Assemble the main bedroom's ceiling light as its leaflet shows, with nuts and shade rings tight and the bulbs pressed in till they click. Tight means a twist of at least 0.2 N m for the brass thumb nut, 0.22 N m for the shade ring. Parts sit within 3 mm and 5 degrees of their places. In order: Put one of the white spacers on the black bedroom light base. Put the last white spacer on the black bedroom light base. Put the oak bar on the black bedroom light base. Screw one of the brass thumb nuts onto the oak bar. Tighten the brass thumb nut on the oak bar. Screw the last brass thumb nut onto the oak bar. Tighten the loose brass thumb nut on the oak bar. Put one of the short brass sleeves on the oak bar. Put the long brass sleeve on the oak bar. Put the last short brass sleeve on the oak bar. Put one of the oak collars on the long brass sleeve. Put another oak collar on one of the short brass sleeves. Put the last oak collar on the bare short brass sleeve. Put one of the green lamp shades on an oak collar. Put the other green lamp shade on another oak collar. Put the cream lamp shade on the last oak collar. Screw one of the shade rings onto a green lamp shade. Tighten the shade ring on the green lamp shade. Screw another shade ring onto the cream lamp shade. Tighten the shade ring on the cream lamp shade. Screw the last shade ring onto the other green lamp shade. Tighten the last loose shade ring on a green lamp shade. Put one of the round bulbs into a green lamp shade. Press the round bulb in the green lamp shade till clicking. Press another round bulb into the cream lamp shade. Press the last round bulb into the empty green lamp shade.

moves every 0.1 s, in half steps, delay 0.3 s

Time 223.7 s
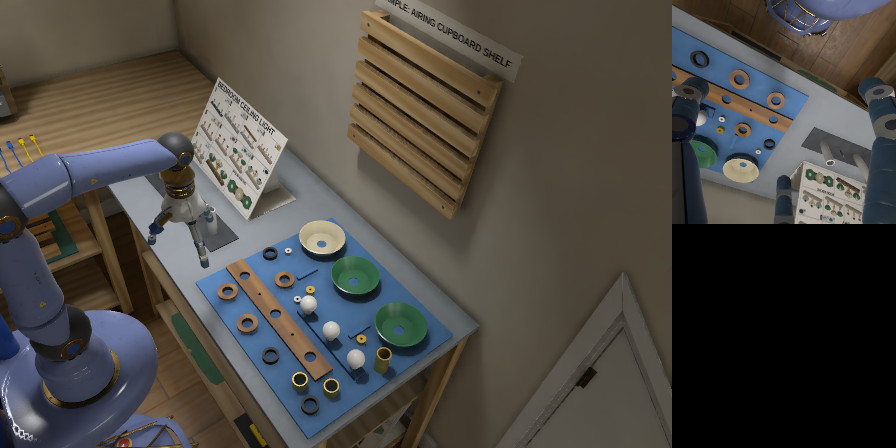C544 R440723460500600500442500581142t500418647i571541647m429541647e384650402

hold
R502494500t500506500i495497500m505497500
R504488501500502500500t500512500i490494500m510494500
R513486502500506500500t500511500i490494500m510494500
R521492504500508500500t500509499i491495499m509495499
R530498507500510500500t500506500i491495500m509495500
R534508510500514500500t500505500i490495500m510495500
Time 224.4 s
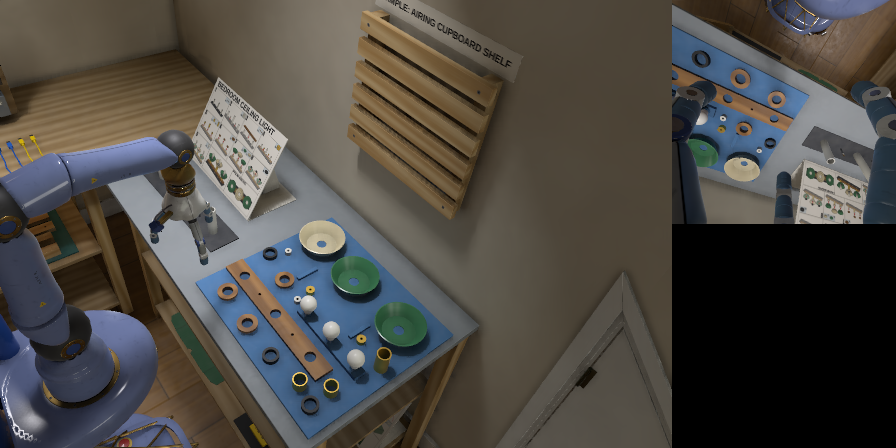C544 R441721461500600500442500582130t500427647i563536647m437536647e384650402

R541516511500516500500t500506500i490494500m510494500
R545522512500518500500t500507500i490494500m510494500
R549526511502518500500t500508500i490494500m510494500
R551532513502520500500t500508500i490494500m510494500
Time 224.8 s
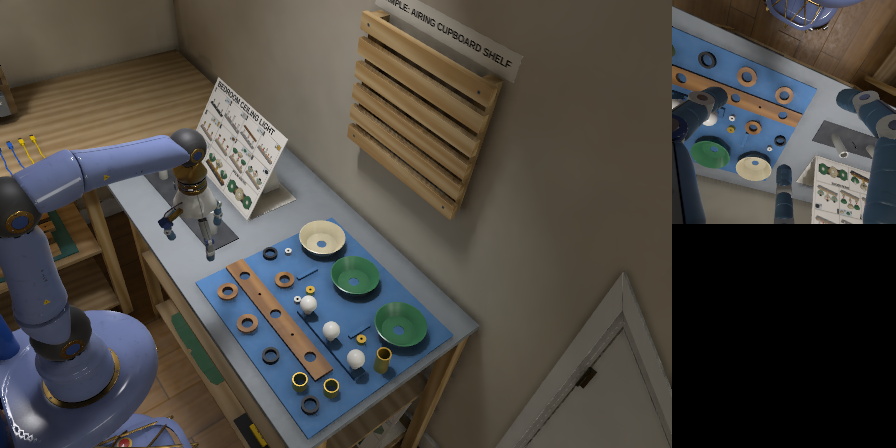C544 R447721462500600499450500586107t500435647i552530647m448530647e388650406

R553536512500520498500t500508500i490494500m510494500
R553540512500520498500t500508500i490494500m510494500
R553540512502520498500t500508500i489494500m511494500
R553540512502520500500t500511500i489494500m511494500
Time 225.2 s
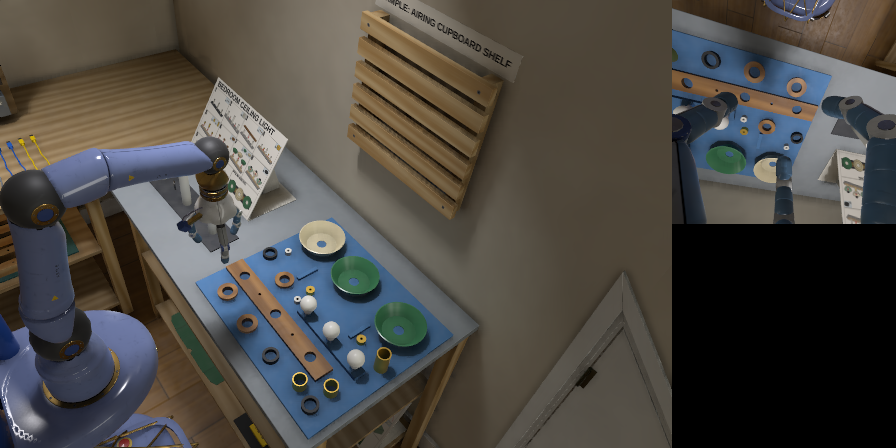C544 R457727464499600500462500593082t500445647i540523647m460523647e395651412

R551542513500520500500t500512500i489494500m511494500
R551544513500520498500t500512500i495497500m505497500
R551544511502520498500t500512500i495497500m505497500
R551544511502520498500t500513500
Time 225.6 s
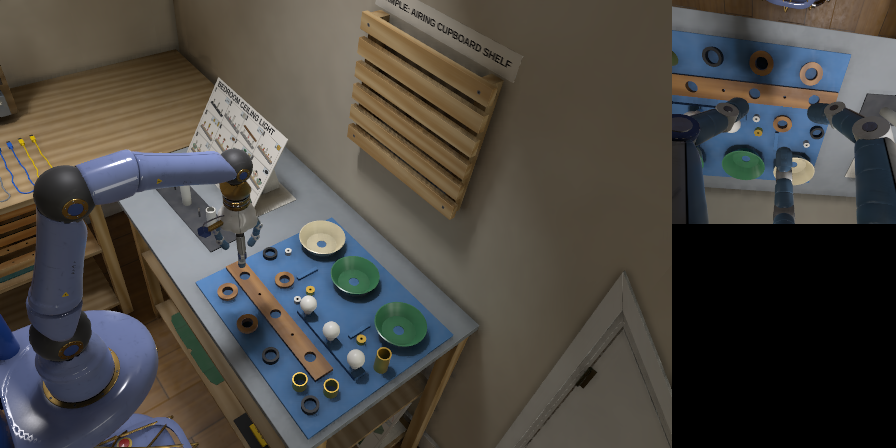C544 R469736467499600500476500597055t500457647i528516647m472516647e404654419

R549544511502520500500t500504498i492495497m508495497
R549546513502520500500t500515494i479488489m521488489
R547546511500520498500t500502499i498499499m502499499
R547548509500520498500t500511497i491495496m509495496
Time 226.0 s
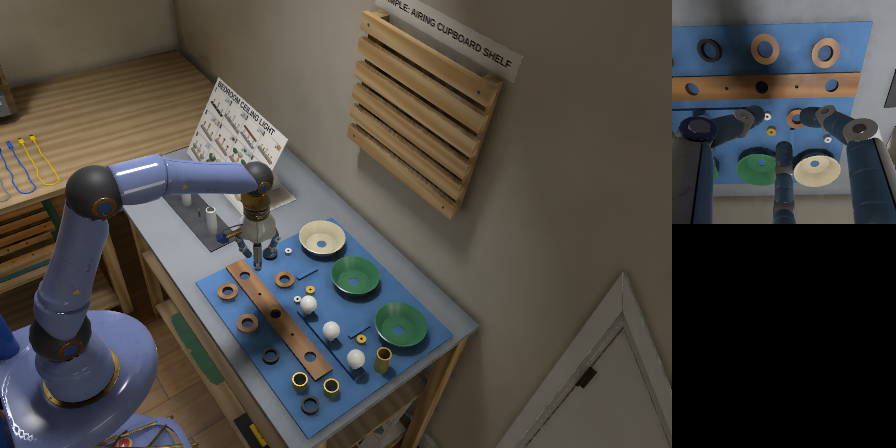C544 R478744469499600499488500599038t500470647i522513647m478513647e414658426

R545548510502518498500t500496503i512507505m488507505
R545550510502520500500
R545550510502520500500
R543552510500520500500
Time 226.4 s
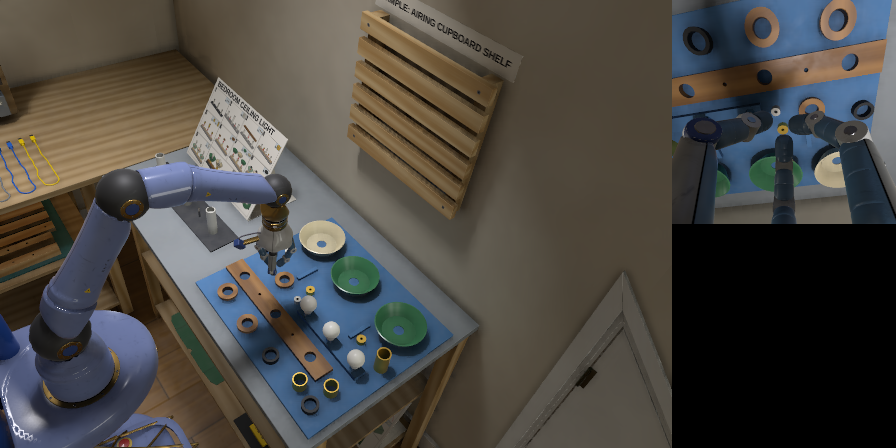C544 R489756472499600499505501600013t500481643i511506642m489506642e423664432

R536550509500516498500
R532548508502514498500
R525542505502512498500
R521540504500510500500
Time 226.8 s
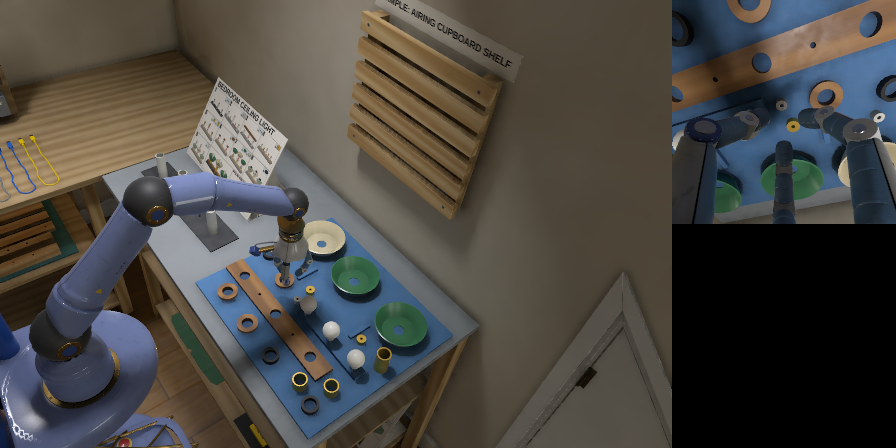C544 R498766474499600499519501598032t500476646i521512646m479512646e432672437

R513538504500506500500
R506536501
R502524500
R500512500
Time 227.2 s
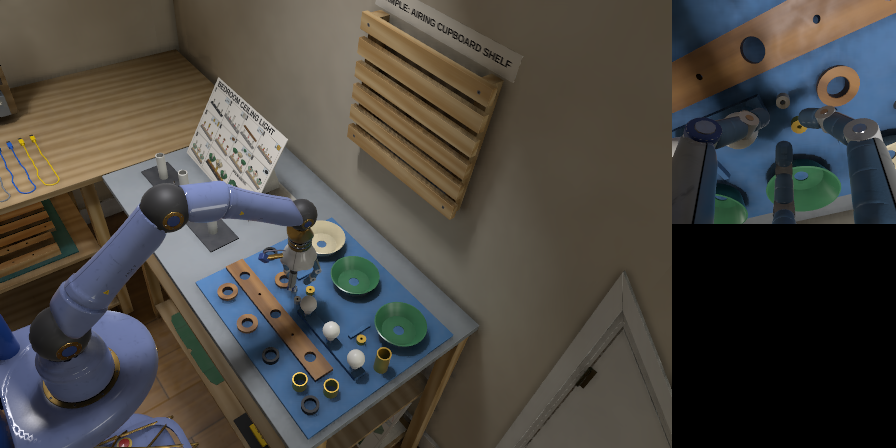C544 R503774475499600500526501597033t500476646i521512646m479512646e437679440

R500502500
hold
hold
hold
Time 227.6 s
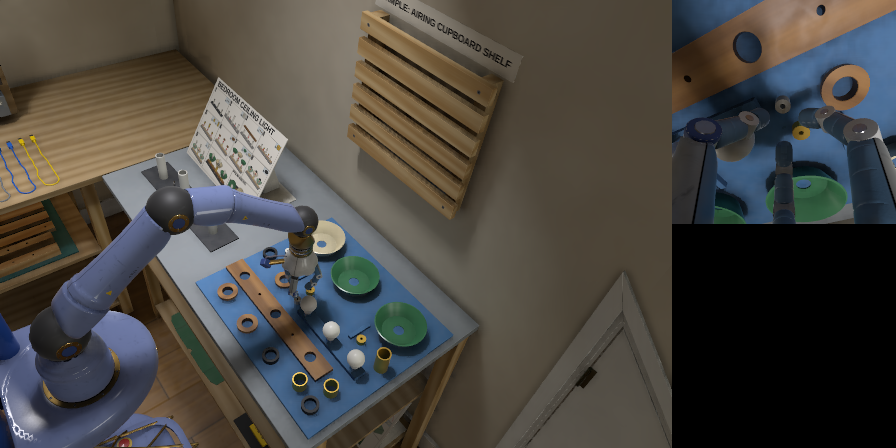C544 R504780475500600500527500596033t500476646i521512646m479512646e439682441

R500512498
R500526498498500500500
R500542500
R500550500t500502500i499499500m501499500
R498546498t500504500i497498500m503498500
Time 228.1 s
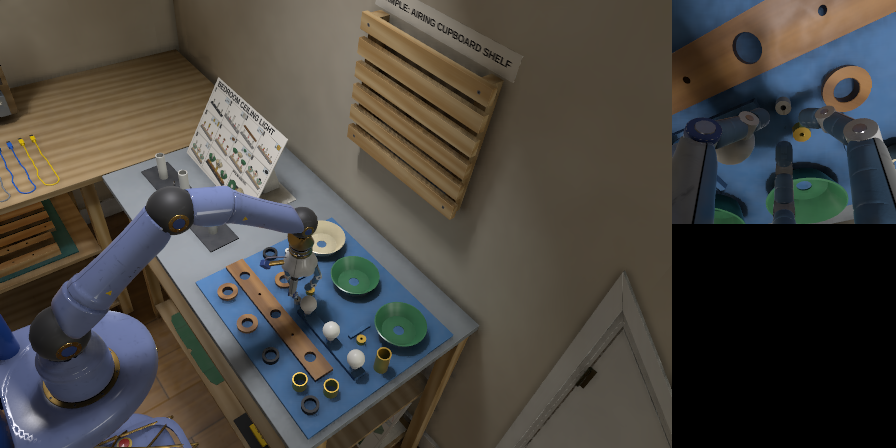C544 R504782475500600500527500596033t500476646i521512646m479512646e439682441

R500532500t500504500
R500516500t500504500i497498500m503498500
Rt500504500i497498500m503498500
Rt500504500i497498500m503498500
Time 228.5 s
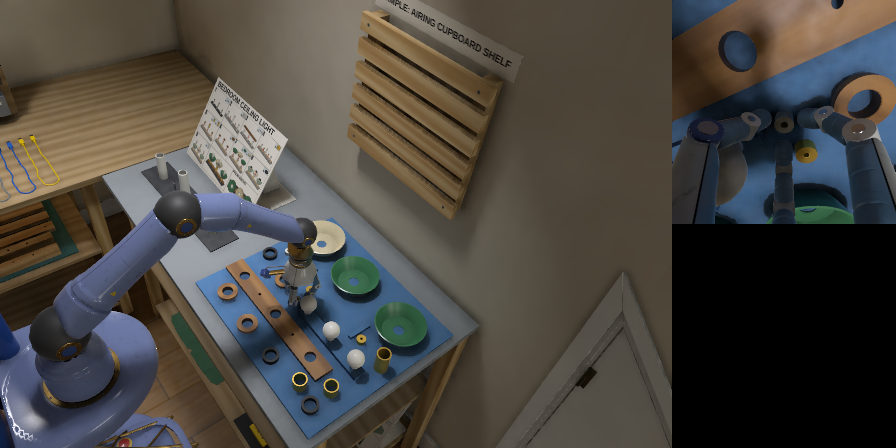C544 R504791475499600499527501596029t500478646i520511646m480511646e442686443

Rt500504500i497498500m503498500
Rt500504500i497498500m503498500
Rt500504500i496498500m504498500
R498496500t500501499i498499499m502499499
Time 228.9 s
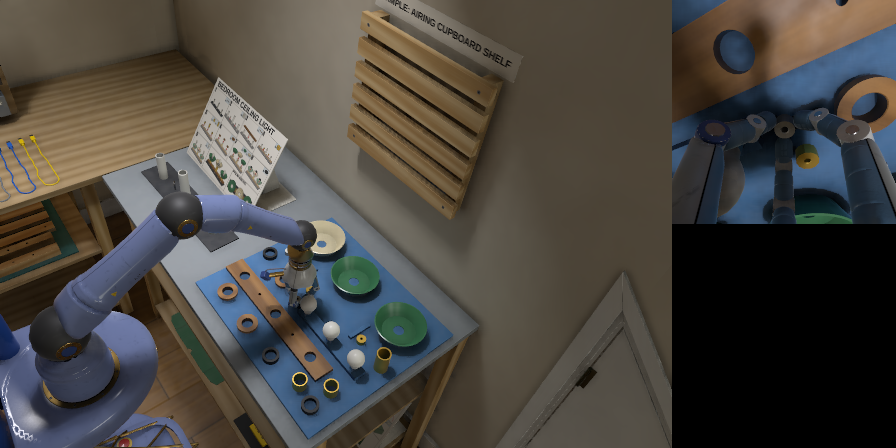C544 R504792475499600499527501596020t500483646i516509646m484509646e442687443

R491484508500496500500t500506497i492496496m508496496
R483468517500488500500t500510494i486492492m514492492
R464454535500476500500t500512494i485491491m515491491
R445448553500466500500
R426446571500456500500t500510495
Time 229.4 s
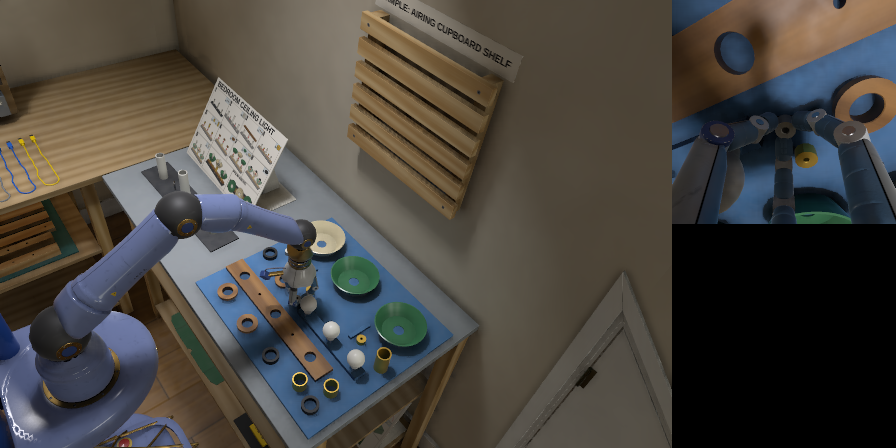C544 R504792475499600499526501596017t500485647i515509647m485508647e442686443

R414448582498450500500m515493492
R407450587498448500500
R405456589500448502500e452484525
R405462591500448502500e457492529
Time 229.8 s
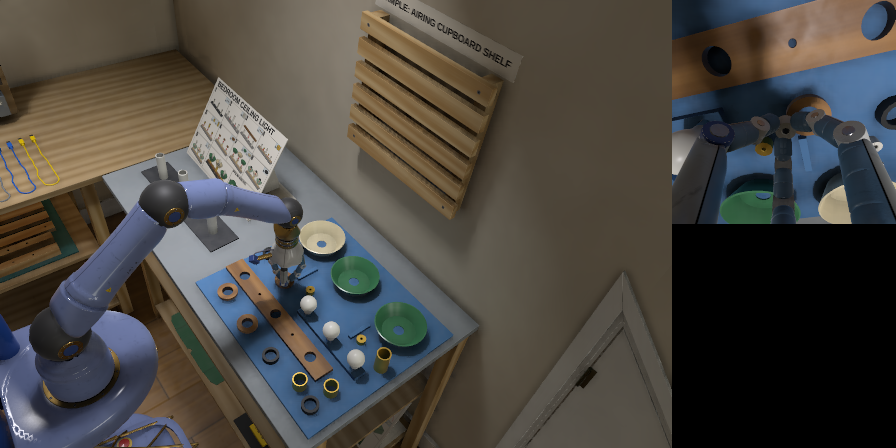C544 R493781486500600499503501600014t500487645i514508646m486507646e434679444

R404466594500446502500
R403470592500448500500
R403474592500448500500
R402478594500448502500
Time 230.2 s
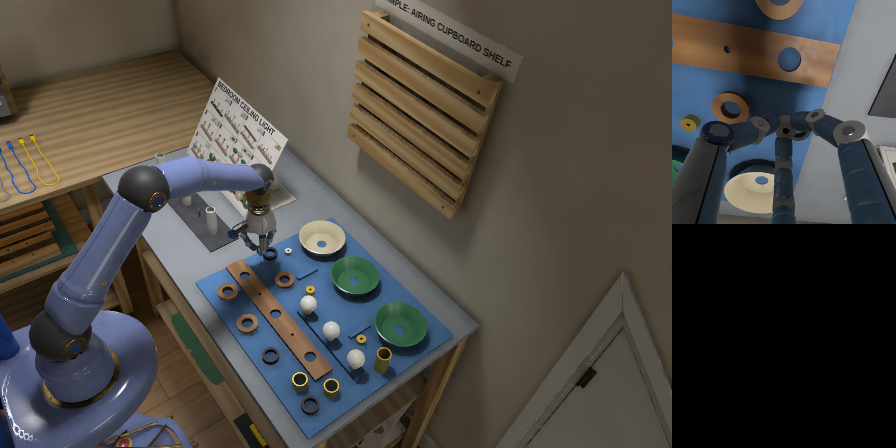C544 R473771505500600499465501594014t500487645i514507646m486508646e424675449

R402482596500448502500
R402490596500448500500i485493492
R402498594502450500500
R403510592502452502500
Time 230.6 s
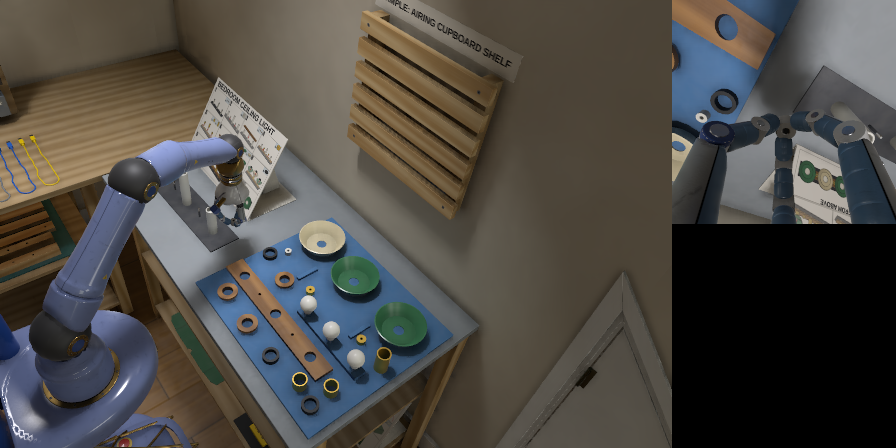C544 R456766522501600498436502577014t500487645i514507646m486508646e418677456

R412522584502458502500
R433540564502470500500
R457554541502482500500
R479558520502490502500
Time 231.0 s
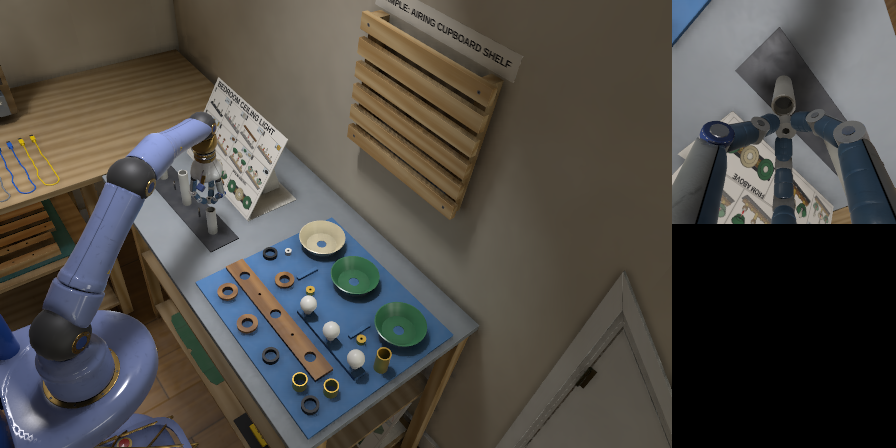C544 R433765544501600498411502545014t500487645i514508646m486508646e412687468

R495554505
R500532500
hold
hold
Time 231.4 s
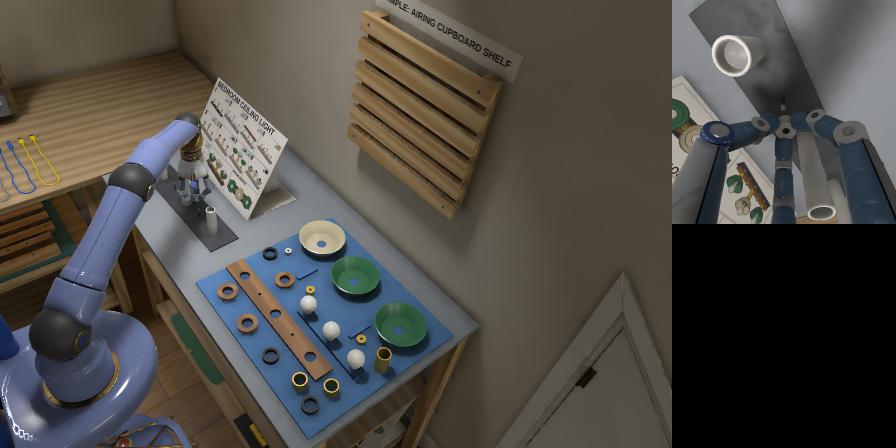C544 R423775554501600498404501530014t500487645i514508646m486508646e408698476

R502500498
hold
R500500500
hold
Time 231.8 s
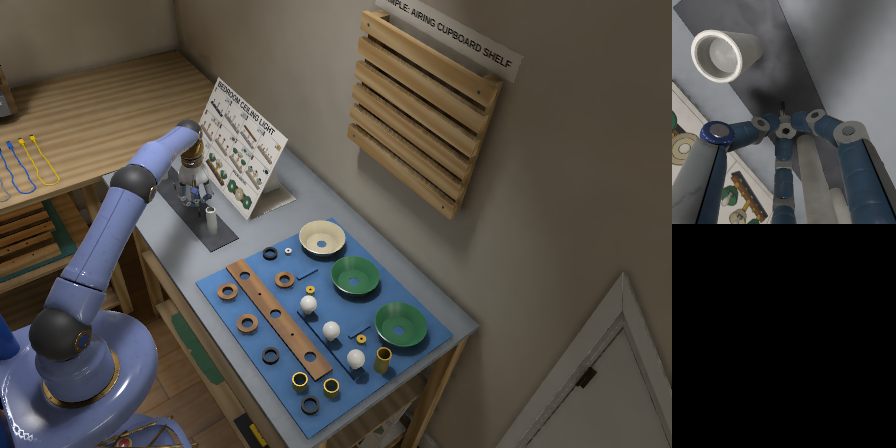C544 R422779554500600499404501529014t500487645i514508646m486508646e408699477

R503508504
R505514507
R503518506
R500516502
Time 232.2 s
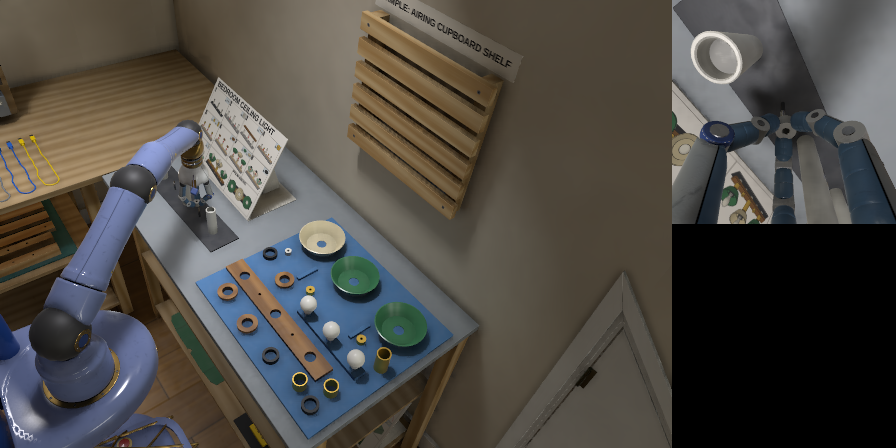C544 R423780554500600499404501529014t500487645i514508646m486508646e408699477

R500516500
R500518500
R500536500i484493491
R500552498
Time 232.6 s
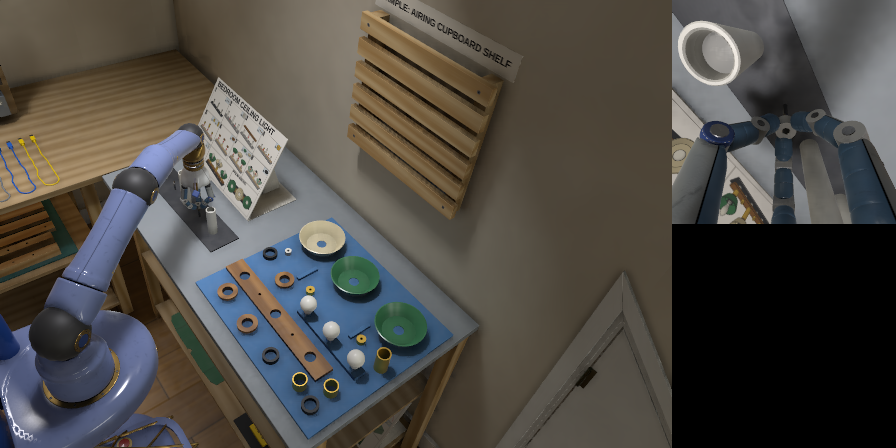C544 R423783555500600499404501529014t500487645i514508646m486508646e409702478

R500544500
R500524500
Rm516494491
hold
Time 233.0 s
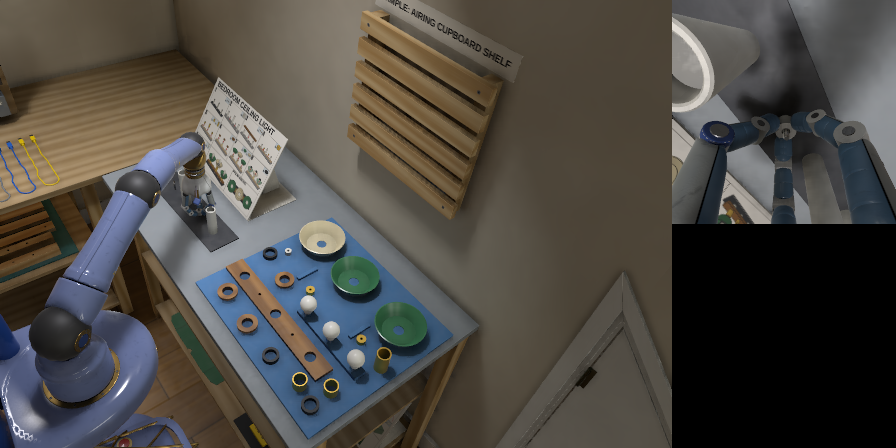C544 R423792555500600499404501529014t500487645i514508646m486507646e409705479

hold
R500500498t500507497i488494494m512495494
Rt500502499i496498498m504498498
Rt500499500i500501500m499500500
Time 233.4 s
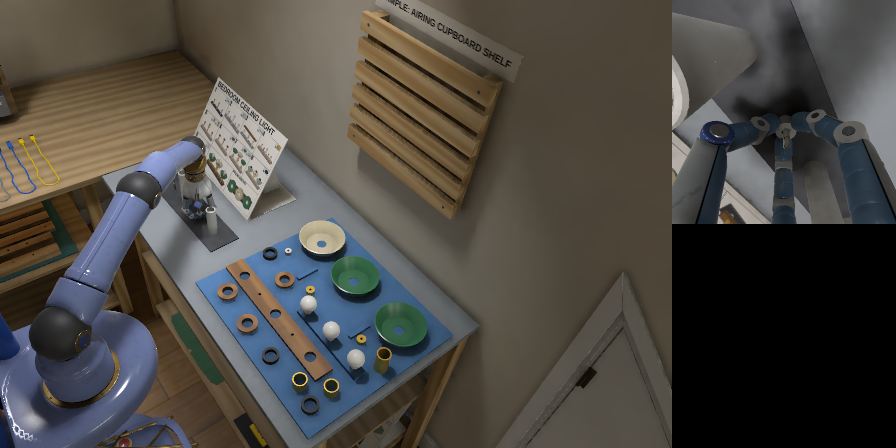C544 R423793555500600499404501529014t500487645i514508646m486508645e409706479

Rt500499500i501501500m499501500
Rt500498500i501501500m499501500
Rt500498500i502501500m499501500
Rm499501500
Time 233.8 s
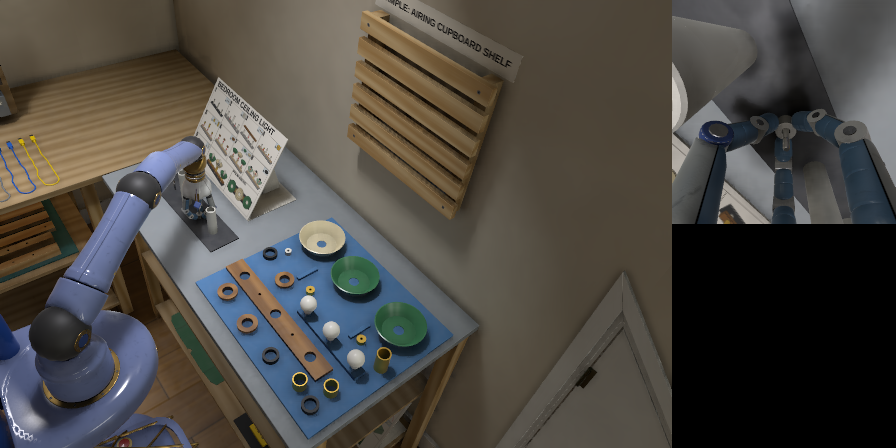C544 R423794555500600499404501529016t500486646i515508646m485508646e409706479

hold
R500496500t500497500
R500478500m499501500
R500454500t500497500i501500500
R500428500t500498501
R500412500
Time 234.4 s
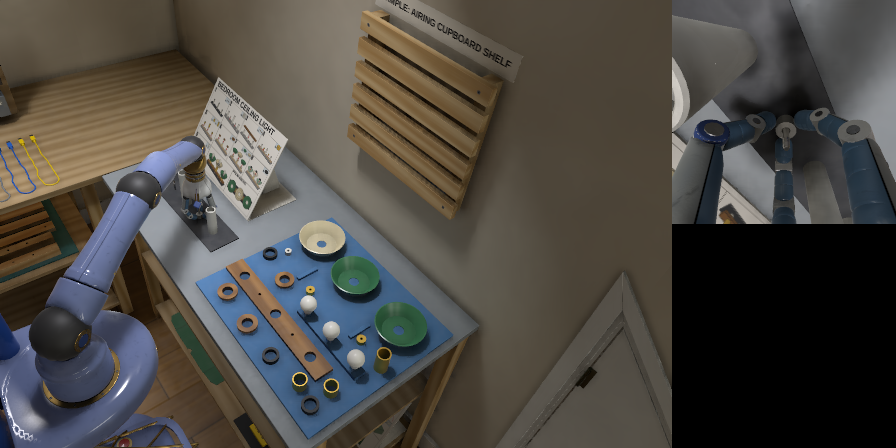C544 R423793555500600499404501529022t500482646i517510646m483509646e409706479

R502410500m499500501
R505420495t500499500i501501501m499501501
R515438481
R529454460i501501500
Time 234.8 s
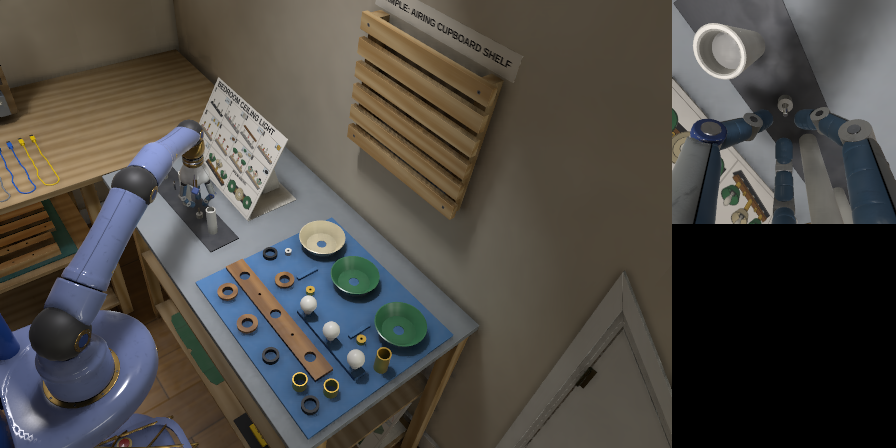C544 R423778555500600499404501529025t500479647i518510646m482510646e409700477

R548468434498502500500
R563476413
R573486401
R576492396500502500500
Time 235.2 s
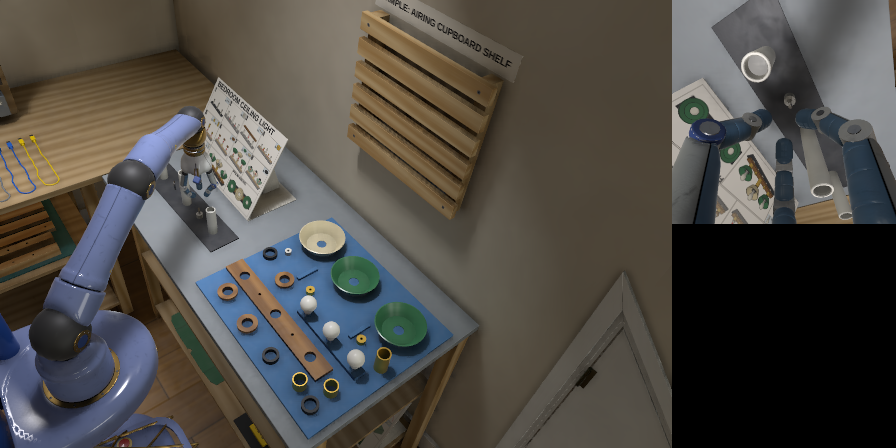C544 R427765550500600499404501530027t500478647i519511647m482511647e410692473

R576500396e518446433
R577504394
R577508394498502500500
R578512396
